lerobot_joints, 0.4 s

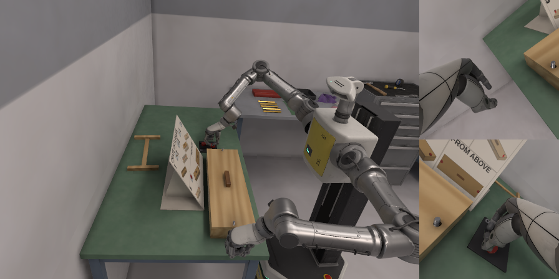R joints 105 77 -117 112 -119 39 -107, 600 -297 46, 3 1 -100, 100 3 3, 0, tips 18 39 123, 19 62 124, 7 48 73, -11 45 65. L joints 39 93 -39 94 -90 51 -170, 598 478 103, 0 0 -100, -100 8 0, 14, tips 15 -29 134, 16 -72 135, 7 -47 80, -11 -43 71. Torso joints 611. Base. Camera 799 1021 866, -12 -85 -51, -99 10 7
{"right_j1.pos": 104.8, "right_j2.pos": 77.4, "right_j3.pos": -117.1, "right_j4.pos": 112.3, "right_j5.pos": -119.4, "right_j6.pos": 39.1, "right_j7.pos": -107.3, "right_grip.pos": 0, "right_thumb_x.pos": 17.6, "right_thumb_y.pos": 38.7, "right_thumb_z.pos": 123.0, "right_index_x.pos": 19.0, "right_index_y.pos": 62.5, "right_index_z.pos": 124.2, "right_middle_x.pos": 7.2, "right_middle_y.pos": 47.6, "right_middle_z.pos": 72.7, "right_ring_x.pos": -10.5, "right_ring_y.pos": 44.7, "right_ring_z.pos": 64.8, "left_j1.pos": 38.9, "left_j2.pos": 93.1, "left_j3.pos": -38.6, "left_j4.pos": 94.2, "left_j5.pos": -90.2, "left_j6.pos": 51.3, "left_j7.pos": -169.7, "left_grip.pos": 13, "left_thumb_x.pos": 15.1, "left_thumb_y.pos": -29.4, "left_thumb_z.pos": 134.5, "left_index_x.pos": 16.2, "left_index_y.pos": -72.0, "left_index_z.pos": 135.1, "left_middle_x.pos": 7.1, "left_middle_y.pos": -46.8, "left_middle_z.pos": 79.8, "left_ring_x.pos": -10.7, "left_ring_y.pos": -43.0, "left_ring_z.pos": 71.4, "t1.pos": 611.2, "forward.pos": 0.0, "left.pos": 0.0, "turn_left.pos": 0.0}

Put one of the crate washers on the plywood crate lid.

{"right_j1.pos": 105.4, "right_j2.pos": 77.8, "right_j3.pos": -117.2, "right_j4.pos": 112.2, "right_j5.pos": -118.2, "right_j6.pos": 39.2, "right_j7.pos": -108.4, "right_grip.pos": 0, "right_thumb_x.pos": 17.7, "right_thumb_y.pos": 42.8, "right_thumb_z.pos": 121.7, "right_index_x.pos": 19.0, "right_index_y.pos": 58.5, "right_index_z.pos": 122.6, "right_middle_x.pos": 7.1, "right_middle_y.pos": 47.7, "right_middle_z.pos": 72.9, "right_ring_x.pos": -10.6, "right_ring_y.pos": 44.7, "right_ring_z.pos": 64.9, "left_j1.pos": 38.9, "left_j2.pos": 93.1, "left_j3.pos": -38.6, "left_j4.pos": 94.2, "left_j5.pos": -90.2, "left_j6.pos": 51.3, "left_j7.pos": -169.6, "left_grip.pos": 13, "left_thumb_x.pos": 14.8, "left_thumb_y.pos": -28.6, "left_thumb_z.pos": 133.8, "left_index_x.pos": 16.1, "left_index_y.pos": -71.8, "left_index_z.pos": 135.1, "left_middle_x.pos": 6.9, "left_middle_y.pos": -47.1, "left_middle_z.pos": 79.7, "left_ring_x.pos": -10.8, "left_ring_y.pos": -43.0, "left_ring_z.pos": 71.5, "t1.pos": 611.2, "forward.pos": 0.0, "left.pos": 0.2, "turn_left.pos": 0.0}
